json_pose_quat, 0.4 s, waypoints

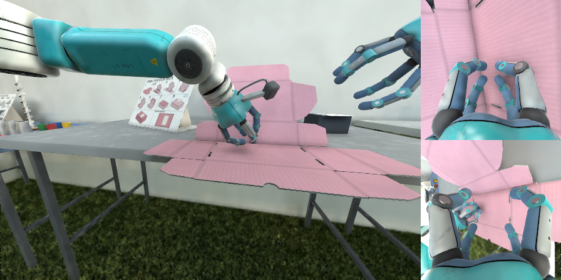R 519 -213 152, 52 59 -62, -64 -22 -73, 80, tips 0 -47 123, 47 0 123, 0 47 123, -46 0 123. L 524 -15 41, 51 -48 -71, -83 -49 -27, 23, tips 0 18 123, 18 0 123, 0 -18 123, -18 0 123. Base. Head 10 14. Camera 171 16 118, 95 17 -25, 18 -98 0
{"right": {"position": [0.519, -0.213, 0.152], "rotation": [0.425, -0.776, 0.459, -0.081], "gripper": 0.080, "thumb": [0.000, -0.047, 0.123], "index": [0.047, 0.000, 0.123], "middle": [0.000, 0.047, 0.123], "ring": [-0.046, 0.000, 0.123]}, "left": {"position": [0.524, -0.015, 0.041], "rotation": [0.068, 0.778, -0.501, 0.373], "gripper": 0.023, "thumb": [0.000, 0.018, 0.123], "index": [0.018, 0.000, 0.123], "middle": [0.000, -0.018, 0.123], "ring": [-0.018, 0.000, 0.123]}, "base": [0.000, 0.000, 0.000], "head": [0.179, 0.251]}

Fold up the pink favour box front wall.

{"right": {"position": [0.434, -0.114, 0.109], "rotation": [0.339, -0.787, 0.494, -0.150]}, "left": {"position": [0.540, -0.005, 0.048], "rotation": [0.197, 0.858, -0.416, 0.228], "gripper": 0.024, "index": [0.019, 0.000, 0.123], "middle": [0.000, -0.019, 0.123], "ring": [-0.019, 0.000, 0.123]}}
